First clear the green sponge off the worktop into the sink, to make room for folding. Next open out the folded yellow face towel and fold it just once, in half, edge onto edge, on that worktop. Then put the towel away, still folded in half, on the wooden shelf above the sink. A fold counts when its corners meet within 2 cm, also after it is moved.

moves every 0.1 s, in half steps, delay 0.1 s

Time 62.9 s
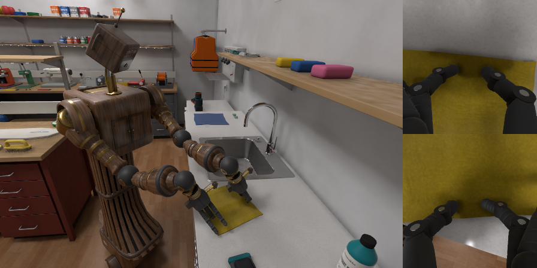C525 R511665409543588522546500411031t500474645i523601631m500524646r477603629e417642439 L553665432539590521547500412031t500525645i523397629m500476646r477402633e476616486

Rt500501500 Lr500496496
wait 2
Rt500505500i500502498m500496500 L500500500t500495500m500504500
hold
Rt500505500m500496500 Lt500495500m500504500
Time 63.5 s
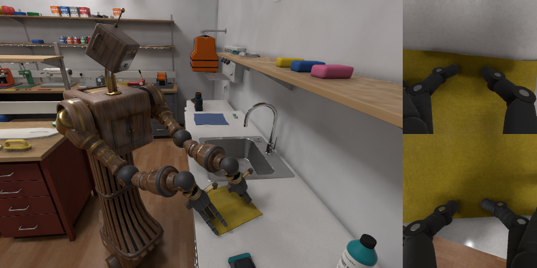C525 R511665409543588522546500411030t500475645i523601631m500523646r477603629e417642439 L553665432539590520547500412030t500524645i523397629m500477646r477402633e476616486

Rt500505500m500496500 Lt500495500m500504500
Rt500505500m500496500 Lt500495500m500504500
Rt500505500m500495500 Lt500495500m500504500
Rt500505500m500495500 Lt500495500m500505500
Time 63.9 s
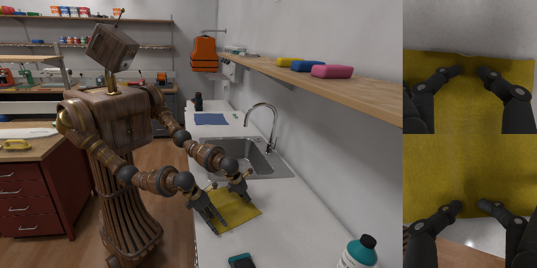C525 R511665409543588522546500411020t500481645i523600632m500519647r477603629e417642439 L553665432539590520547500412020t500519645i523397629m500481646r477402633e476616486

Rt500505500m500495500 Lt500495500
Rt500505500m500495500 Lt500495500m500505500
Rt500505500m500495500 Lt500495500m500505500
Rt500506500m500494500 Lt500495500m500505500
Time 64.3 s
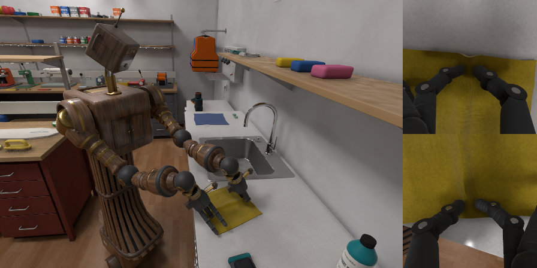C525 R511665409543588522546500411012t500485645i523600632m500514647r477603629e417642439 L553665432539590520547500412010t500514645i523397629m500486647r477402633e476616486

Rt500506499m500493499 Lt500494500m500505500
Rt500502499m500492499 Lt500494500m500506500
R500504500t500504498m500493497 Lt500493499m500507499
Rt500509497i500501499m500486494r500497503 Lt500493499m500508499
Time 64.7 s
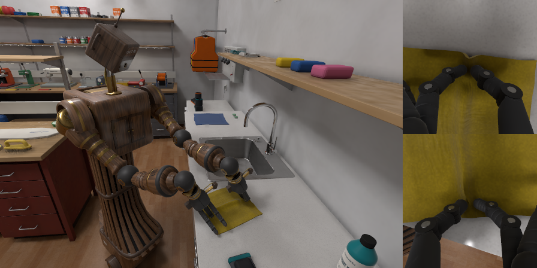C525 R511665409543588522546500411007t500487646i523600632m500512648r477603629e417642439 L553665432539590520547500412003t500509646i523397629m500488648r477402633e476616486

Rt500514494i500497502m500479490r500494505 Lt500494498m500509497
Rt500515494i500494505m500478489r500494505 Lt500489495i500504504m500517492r500498498
R500504500501500502500t500513494i500494505r500494505 Lt500484492i500506505m500524488r500501501
Ri500496503r500494505 Lt500484492i500506505m500525487r500504503
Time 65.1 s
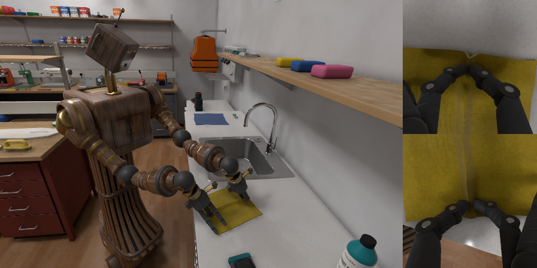C525 R511665409543588522546499411003t500490645i523594637m500511647r477597633e417642439 L553665432539590520547500412001t500508646i523399630m500489648r477403634e476616486

Ri500497502r500493505 Li500506505r500505504
Ri500497502r500493504 Li500506505r500505504
Rr500493504 Li500507505r500505503
R500506500i500498501r500493504
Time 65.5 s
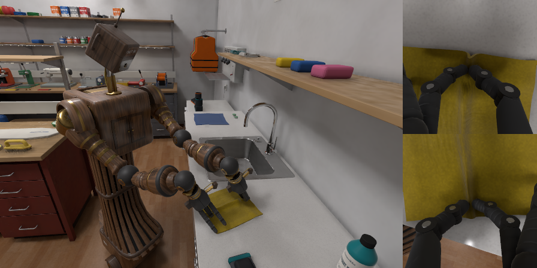C525 R511665409543588522546500411003t500490644i523590640m500510647r477589639e418642439 L553665432539590520547500412000t500507646i523408638m500489648r477409639e476616486

Ri500498501r500493504 Li500504502r500503502
Ri500497502r500493504 Li500505503r500506504
Ri500496502r500493504 Lt500486493i500503502m500522489r500505503
Ri500497502r500493504 L502498499t500497496i500495497m500511494r500497498
L502496499500502500500t500510499i500488492m500496498r500489491
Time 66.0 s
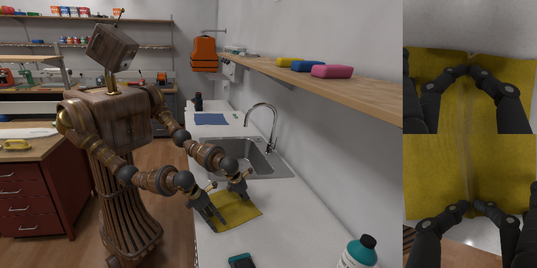C525 R511665409543588521546499411003t500490644i523585642m500510647r477585641e417642439 L553665432539590520547500412001t500508646i523412641m500490648r477412640e476615486

Ri500498501 L502492499501506502500t500515499i500486489m500489498r500487490
Ri500500499 L502490499501508502500t500516500i500490491m500487500
Ri500500499 L503490497501508502500t500510500i500494495m500491500r500494495
Ri500498501 L503496495501508504500t500504500
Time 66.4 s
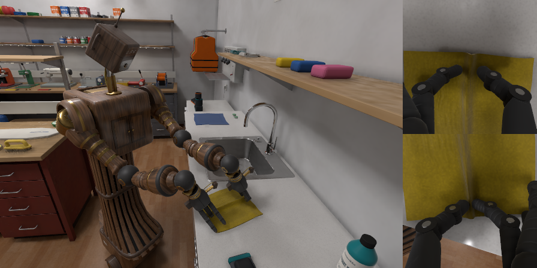C525 R511665409543588521546499411002t500490644i523583643m500510647r477585642e418642439 L553663432538590519543501410023t500521645i523400631m500480646r477399631e476616486

Ri500495502 L503498495501508504500
L503502495501508502500
L504504494501508502500m500500501
Ri500498501 L503506497501506502500
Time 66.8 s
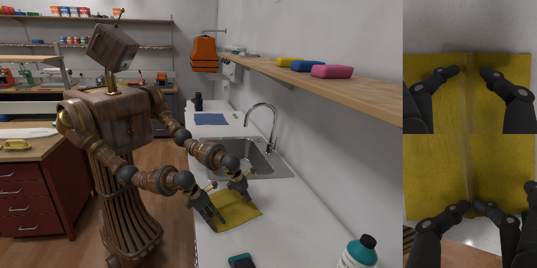C525 R511665409543588521546499411002t500490644i523579644m500510647r477585642e418642439 L554663430538591517536503407028t500523645i523397629m500478646r477397629e477614486

L501508497m500501500
L499510498
L500510500
L500508500
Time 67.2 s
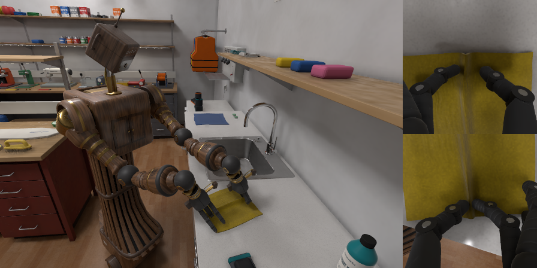C525 R511665409543588521546499411002t500490644i523578645m500510647r477585642e418642439 L554665430537591517535503406027t500523645i523397629m500479646r477397629e478614486

hold
hold
Lt500495500m500505500
hold
Lt500495500
